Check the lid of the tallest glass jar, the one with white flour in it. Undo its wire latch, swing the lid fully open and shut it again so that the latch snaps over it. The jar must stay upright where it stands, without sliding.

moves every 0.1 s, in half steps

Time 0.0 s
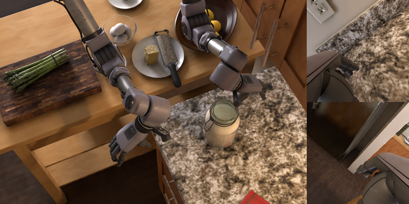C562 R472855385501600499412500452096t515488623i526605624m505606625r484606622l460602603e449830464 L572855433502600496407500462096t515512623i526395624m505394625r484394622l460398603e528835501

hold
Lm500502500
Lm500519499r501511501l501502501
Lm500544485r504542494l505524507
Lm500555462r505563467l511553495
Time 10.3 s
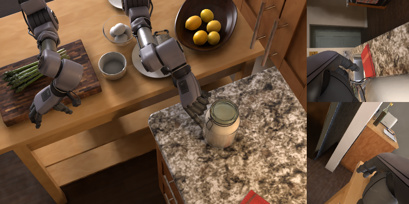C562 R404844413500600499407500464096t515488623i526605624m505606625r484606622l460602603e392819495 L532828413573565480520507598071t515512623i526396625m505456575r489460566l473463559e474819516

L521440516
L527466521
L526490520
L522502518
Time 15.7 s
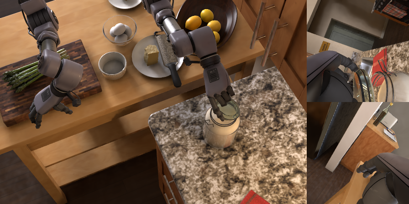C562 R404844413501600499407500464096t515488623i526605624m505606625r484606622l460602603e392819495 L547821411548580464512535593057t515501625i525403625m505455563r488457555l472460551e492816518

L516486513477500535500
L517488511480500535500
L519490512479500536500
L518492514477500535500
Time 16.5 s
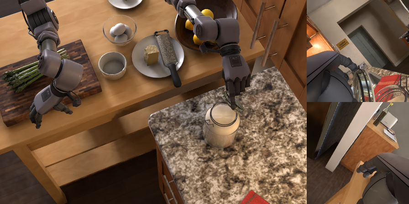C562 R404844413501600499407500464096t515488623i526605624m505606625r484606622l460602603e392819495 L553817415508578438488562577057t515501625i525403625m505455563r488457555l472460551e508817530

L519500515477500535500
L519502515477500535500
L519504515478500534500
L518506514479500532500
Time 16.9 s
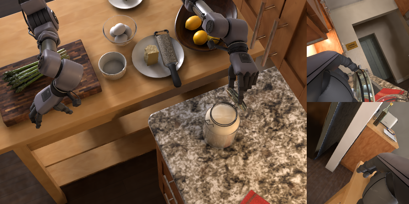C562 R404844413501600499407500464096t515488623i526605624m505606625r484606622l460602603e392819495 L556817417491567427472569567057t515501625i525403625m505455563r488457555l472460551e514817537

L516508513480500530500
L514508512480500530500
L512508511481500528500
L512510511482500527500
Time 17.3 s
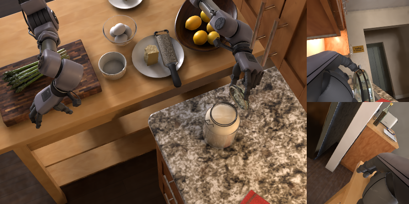C562 R404844413501600499407500464096t515488623i526605624m505606625r484606622l460602603e392819495 L559817419478554418458570557057t515501625i525403625m505455563r488457555l472460551e518817541

L511510510483502525500
L511510510483502525500
L509512509484500526500
L507512508485500524500
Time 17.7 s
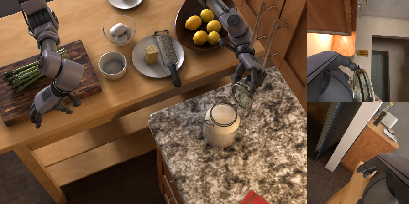C562 R404844413501600499407500464096t515488623i526605624m505606625r484606622l460602603e392819495 L561818420470539413446567550057t515501625i525403625m505455563r488457555l472460551e522815544

L507512508484500521500
L507512508484500521500
L505512507487500520500
L503510506488500519500
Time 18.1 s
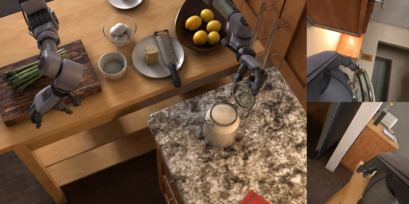C562 R404844413501600499407500464096t515488623i526605624m505606625r484606622l460602603e392819495 L563820422465526410436563543057t515501625i525403625m505455563r488457555l472460551e524813544

L502508505488500514500
L503508504490500511500
L501506503494500508500
hold
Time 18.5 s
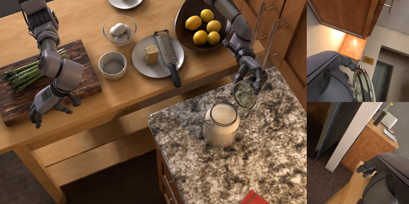C562 R404844413500600499407500464096t515488623i526605624m505606625r484606622l460602603e392819495 L564820422463518409431560540057t515501625i525403625m505455563r488457555l472460551e525811543

hold
L496500498502500496500
L495498497504500493500
L493496496508500488500
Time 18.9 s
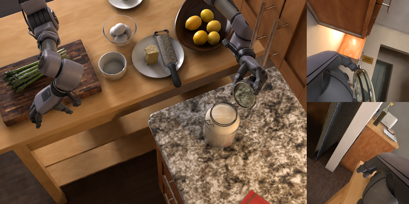C562 R404844414500600499407500464096t515488623i526605624m505606625r484606622l460602603e392819495 L563820422464521409433562541057t515501625i525403625m505455563r488457555l472460551e525812543

L489494494511500483500
L488494494513500480500
L488492494514500478500
L486494493515500476500
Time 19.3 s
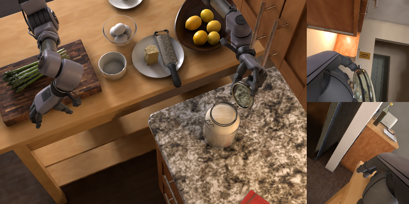C562 R404844413500600499407500464096t515488623i526605624m505606625r484606622l460602603e392819495 L562819421467535412443566548057t515501625i525403625m505455563r488457555l472460551e524813544

L486494493515498476500
L484494492515500476500
L484494492516500474500
L485494490516500474500
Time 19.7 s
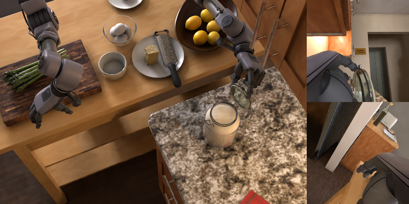C562 R404844413500600499407500464096t515488623i526605624m505606625r484606622l460602603e392819495 L559817419475550417455570555057t515501625i525403625m505455563r488457555l472460551e520816543

L484496492517498473500
L482496491517500473500
L481496488519500472500
L481498488520500470500
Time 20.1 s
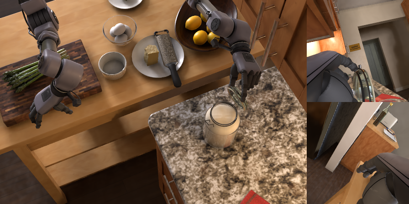C562 R404844413500600499407500464096t515488623i526605624m505606625r484606622l460602603e392819495 L557817418486564424468569565057t515501625i525403625m505455563r488457555l472460551e516817539

L481500488518500469500
L481500488519500467500
L480502487522498466500
L480504487522500466500
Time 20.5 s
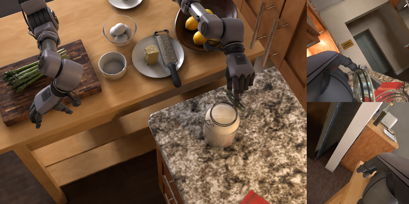C562 R404844413500600499407500464096t515488623i526605624m505606625r484606622l460602603e392819495 L553817416503576435484565575057t515501625i525403625m505455563r488457555l472460551e511818534

L480504487522500466500
L481506488523500465500
L481508488520500465500
L481510488520500465500
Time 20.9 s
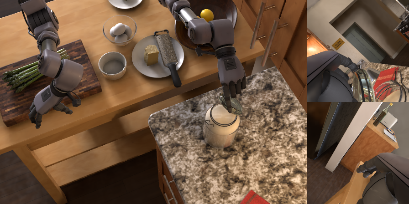C562 R404844413500600499407500464096t515488623i526605624m505606625r484606622l460602603e392819495 L550818413522582447499554584057t515501625i525403625m505455563r488457555l472460551e504817527

L483510489522500466500
L483512489523500465500
L483514489523500465500
L485516490522500466500
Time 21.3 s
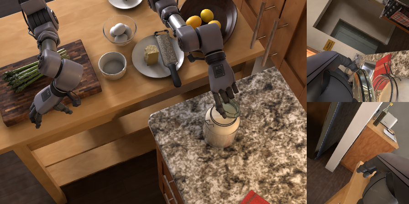C562 R404844413500600499407500464096t515488623i526605624m505606625r484606622l460602603e392819495 L548821412543581461510538592057t515502625i525403625m505455563r488457555l472460551e496816520

L487516491521500468500
L488514494521500468500
L489516494518500469500
L492516494517500473500
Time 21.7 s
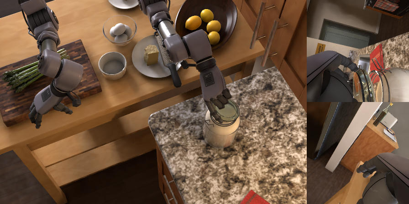C562 R404844413500600499407500464096t515488623i526605624m505606625r484606622l460602603e392819495 L546824410561575472517522596057t515502625i525404625m505455563r488457555l472460551e489815516

L493514496515500476500
L495510497512500481500
L496508498509500487500
L498506499507500490500
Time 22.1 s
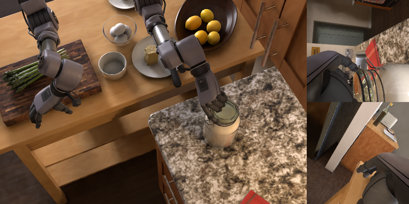C562 R404844413500600499407500464096t515488623i526605624m505606625r484606622l460602603e392819495 L545826410569569478519511598057t515502625i525403625m505455563r488457555l472460551e485814513

L498504499505500491500
L498504499503500495500
L500502500502500496500
L500500500502500496500
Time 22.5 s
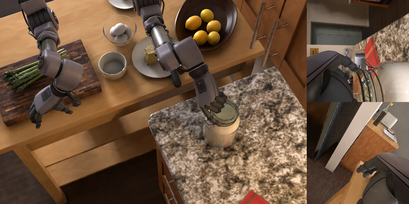C562 R404844413500600499407500464096t515488623i526605624m505606625r484606622l460602603e392819495 L545826410572567480519508598057t515502625i525404625m505455563r488457555l472460551e484814513

hold
L500502500501500498500
L500502500501500498500
hold
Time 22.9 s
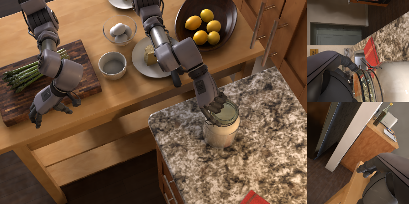C562 R404844413500600499407500464096t515488623i526605624m505606625r484606622l460602603e392819495 L545827410573566480520508598057t515502625i525404625m505455563r488457555l472460551e483814513

L500502500501500498500
hold
L500500500503500499500
L500500500503500499500
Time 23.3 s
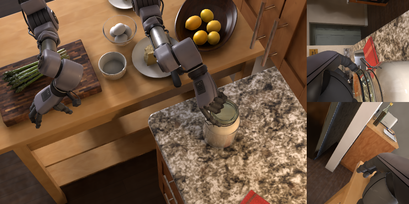C562 R404844413500600499407500464096t515488623i526605624m505606625r484606622l460602603e392819495 L545827410573565481520506598057t515502625i525404625m505455563r488457555l472460551e483814513

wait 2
Lt500495501i500507501
L502500501500500500500t501500500i500500501
Lt500501500i500499500
hold
L500498500499500502500t500501500i500499500
L500496500t500501500
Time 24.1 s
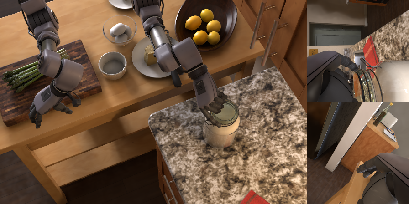C562 R404844413500600499407500464096t515488623i526605624m505606625r484606622l460602603e392819495 L545827410573565481520507598061t515504625i525402625m505455563r488457555l472460551e483814513

L496492503t500504500i501495500m500500501r500500501
L489486503t500507499i501494499m500501505r500502505l500501504
L470482505t500506499m500502507r500503506
L454484510t500504499m500502508r500503507l500501505
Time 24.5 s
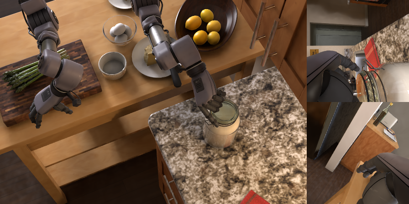C562 R404844413500600499407500464096t515488623i526605624m505606625r484606622l460602603e392819495 L542824411573565481520507598069t515510624i526396625m505456567r488459559l473461554e481814513

L445494510m500500506r500501506l500501505
L453508507m500499504
L469520504
L487524503l500500501
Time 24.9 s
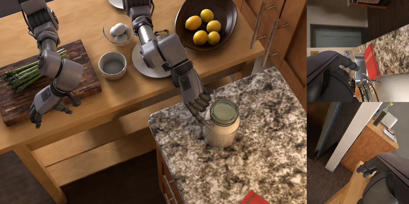C562 R404844413500600499407500464096t515488623i526605624m505606625r484606622l460602603e392819495 L533825412573566481520507598071t515512623i526395624m505456573r489460565l473462559e474817515

L502520505m500500501r500500501
L512512508
L515502510
L514496507
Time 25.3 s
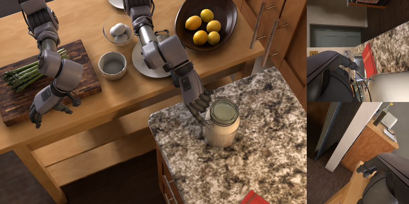C562 R404844414500600499407500464096t515488623i526605624m505606625r484606622l460602603e392819495 L534828414573565481520507598072t515512623i526394624m505456574r489460566l473462559e475819516

L512494506
L512496508i500502501
L508496506i500502501
L507498504
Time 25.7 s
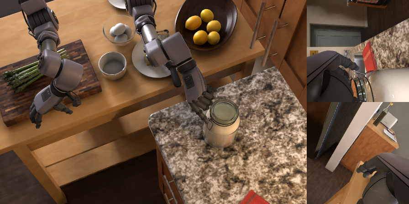C562 R404844414500600499407500464096t515488623i526605624m505606625r484606622l460602603e392819495 L536827415573566481520507598072t515512623i526394624m505456574r489460566l473462559e477819517

Li500503501
L504500502
Li500501500
Li500499500
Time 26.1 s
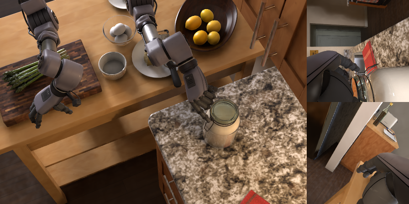C562 R404844413500600499407500464096t515488623i526605624m505606625r484606622l460602603e392819495 L537826415573566481520507598071t515512623i526396625m505456574r489460566l473462559e477819517

Li500499500
Li500499500
L498498499
L492496498
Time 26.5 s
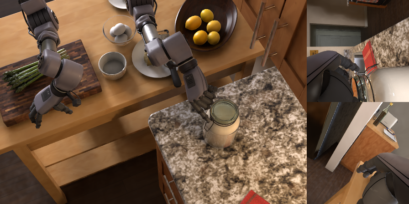C562 R404844414500600499407500464096t515488623i526605624m505606625r484606622l460602603e392819495 L537826415573566481520507598071t515512623i526395625m505456574r489460566l473462559e477819517

L484490496
L469474500
L457452500
L449432489
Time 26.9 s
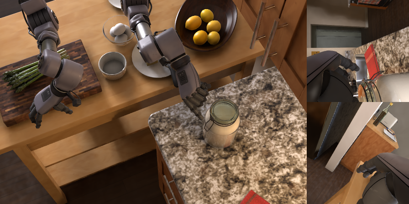C562 R404844414500600499407500464096t515488623i526605624m505606625r484606622l460602603e392819495 L530819415573566481520507598071t515512623i526395625m505456574r489460566l473462559e473818516

L451420477
L458424472
L467438476
L481464485
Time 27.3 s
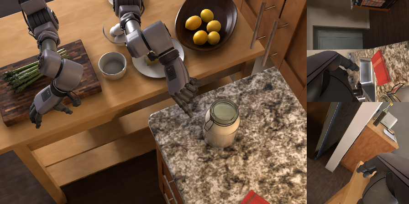C562 R404844413500600499407500464096t515488623i526605624m505606625r484606622l460602603e392819495 L522805410573565481520507598071t515512623i526395625m505456574r489460566l473462559e467811508

L494486495
hold
hold
hold
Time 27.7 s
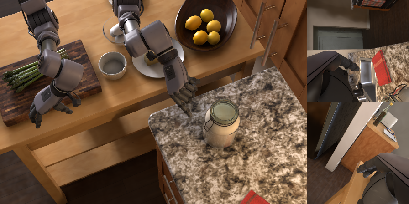C562 R404844414500600499407500464096t515488623i526605624m505606625r484606622l460602603e392819495 L521804410573566481520507598071t515512623i526395625m505456574r489460566l473462559e466810507

hold
hold
hold
hold
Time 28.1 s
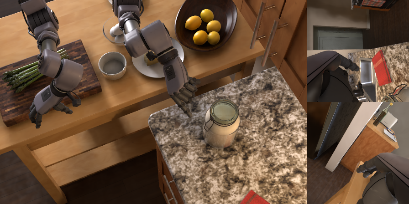C562 R404844414500600499407500464096t515488623i526605624m505606625r484606622l460602603e392819495 L521804410573566481520507598071t515512623i526395625m505456574r489460566l473462559e466810507

hold
hold
hold
hold
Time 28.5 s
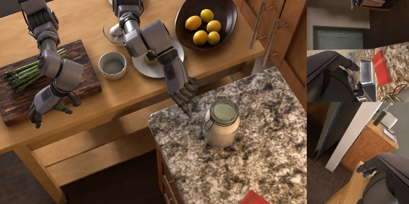C562 R404844414500600499407500464096t515488623i526605624m505606625r484606622l460602603e392819495 L521804410573566481520507598071t515512623i526395625m505456574r489460566l473462559e466810507

done
